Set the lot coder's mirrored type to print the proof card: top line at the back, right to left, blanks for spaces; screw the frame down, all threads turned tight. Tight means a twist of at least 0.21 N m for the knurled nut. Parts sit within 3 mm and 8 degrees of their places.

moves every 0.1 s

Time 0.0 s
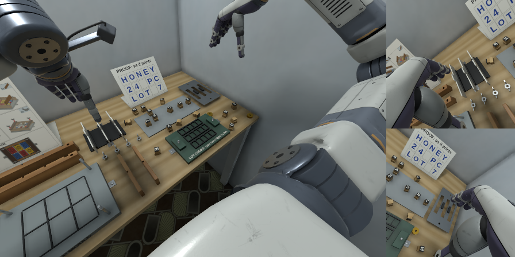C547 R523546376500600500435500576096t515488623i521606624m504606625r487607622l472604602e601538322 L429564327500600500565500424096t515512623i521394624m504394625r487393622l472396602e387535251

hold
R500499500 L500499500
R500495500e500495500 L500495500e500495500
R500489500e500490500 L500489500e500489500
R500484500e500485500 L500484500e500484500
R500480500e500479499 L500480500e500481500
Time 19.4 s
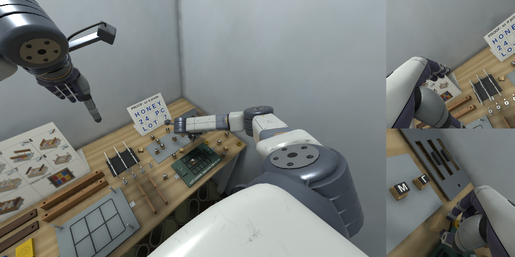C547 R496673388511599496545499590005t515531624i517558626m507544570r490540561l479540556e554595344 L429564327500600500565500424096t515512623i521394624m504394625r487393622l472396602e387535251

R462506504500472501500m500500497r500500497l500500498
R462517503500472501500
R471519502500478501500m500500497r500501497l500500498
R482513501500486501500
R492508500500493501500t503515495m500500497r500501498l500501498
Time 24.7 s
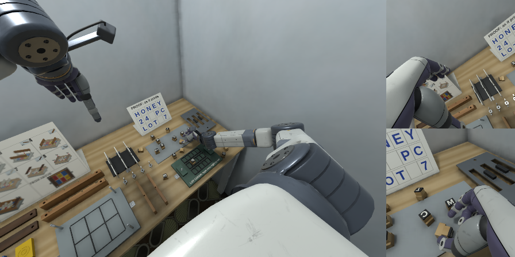C547 R483677390430571504507502600022t515521624i515572625m506543574r490540566l479539560e577601329 L429564327500600500565500424096t515512623i521394624m504394625r487393622l472396602e387535251

hold
hold
R500507499501503499500t500505500i500496500
R500514498501505499500
R499516498i500495500
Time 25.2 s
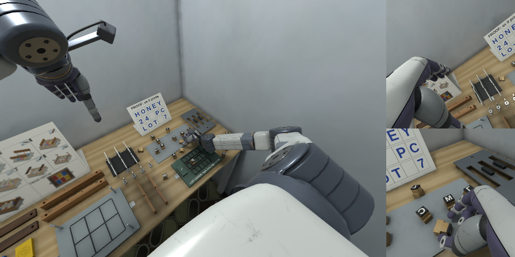C547 R483680389430571507511501599017t515524624i515570625m506543574r490540566l479539560e576604328 L429564327500600500565500424096t515512623i521394624m504394625r487393622l472396602e387535251

R500511500t500504500i500495500
R500506500t500504500i500495500
R500504499i500495500
R500501500t500504500i500495500
R500499500t499504500i500495500
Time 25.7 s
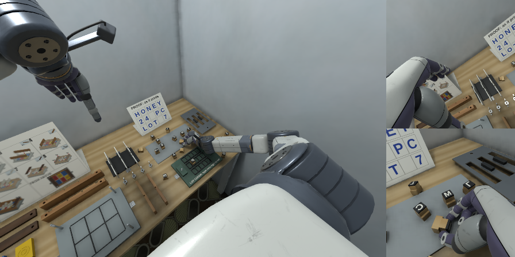C547 R483684389430571507512501599008t515530624i515562626m506543574r490540566l479539560e574607326 L429564327500600500565500424096t515512623i521394624m504394625r487393622l472396602e387535251

R500493501i500495500
R500486500500500499500t499500500i500498500
R501472499500498496500t501505498i501494498m500500499l500500499
R502461496500496492500t502511497i502490496m500500497r500500497l500500497
R505463491500492484500t502515495i502487495
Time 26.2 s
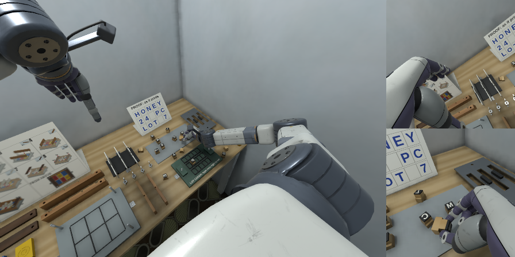C547 R484671388436577506508500600005t515531624i516560625m506543572r490540564l479539558e578598331 L429564327500600500565500424096t515512623i521394624m504394625r487393622l472396602e387535251

R508476485499488476500m500500497r500500497
R511487480500484469500m500500497r500500497l501501497
R512495477502482465500m500500497r500500497
R512499476505481463500m500500497e489487512
R512499475508481463500m500500497r500500497l500500498
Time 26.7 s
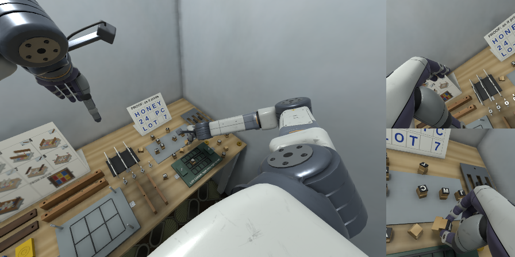C547 R492668377487599498480499598005t515532624i516560625m506544568r490540560l479540555e578584339 L429564327500600500565500424096t515512623i521394624m504394625r487393622l472396602e387535251

R511500474510481464500
R511501473512481465500i502487496m500500497r500501497l500500498
R512502474515481466500
R513502474517482467500m500500497l500501498
R513503475517484471500e480516502
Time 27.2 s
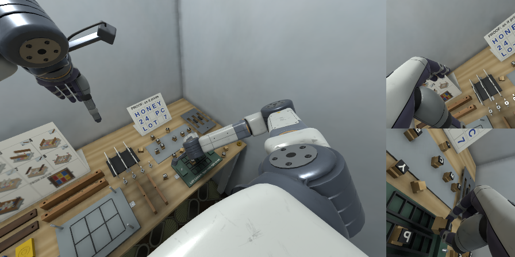C547 R500668366537590523451498587005t515532624i516560625m506544565r491541557l479540552e569588342 L429564327500600500565500424096t515512623i521394624m504394625r487393622l472396602e387535251

R511503478516486476500m500501498r499501499e481514501
R508507484512489483500
R505513489508493489500
R504516495r500502499l500501499
R501515499501500498500
